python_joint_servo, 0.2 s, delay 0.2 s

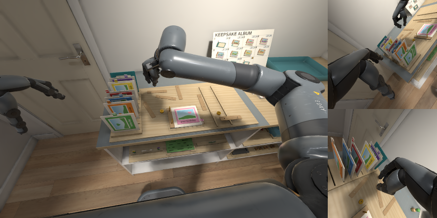R joints 65 54 -57 119 59 -72 47, 563 -19 217, 0 0 -100, 86 52 -1, 13, tips 17 32 124, 25 62 125, 6 62 125, -13 41 67. L joints 67 146 -64 136 -48 46 164, 372 294 307, 0 1 -100, -94 34 0, 96, tips 17 13 122, 29 -106 123, 6 -107 125, -18 -107 121. Torso joints 674. Base. Head -8 52. Camera 124 -11 572, 61 -8 -79, -14 -99 0
right.servo_j([1.141, 0.935, -0.991, 2.078, 1.022, -1.259, 0.823])
right.gripper.move(0.013)
right.move_thumb(0.017, 0.032, 0.124)
right.move_index(0.025, 0.062, 0.125)
right.move_middle(0.006, 0.062, 0.125)
right.move_ring(-0.013, 0.041, 0.067)
left.servo_j([1.168, 2.544, -1.115, 2.378, -0.843, 0.807, 2.859])
left.gripper.move(0.096)
left.move_thumb(0.017, 0.013, 0.122)
left.move_index(0.029, -0.106, 0.123)
left.move_middle(0.006, -0.107, 0.125)
left.move_ring(-0.018, -0.107, 0.121)
torso.move(0.674)
base.move(0.000, 0.000, 0.000)
head.move(-0.139, 0.906)

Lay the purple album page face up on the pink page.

right.servo_j([1.314, 0.621, -1.116, 1.763, 0.831, -1.404, 1.157])
right.gripper.move(0.014)
right.move_index(0.025, 0.061, 0.125)
right.move_ring(-0.013, 0.040, 0.067)
left.servo_j([1.168, 2.545, -1.120, 2.381, -0.844, 0.803, 2.857])
torso.move(0.675)
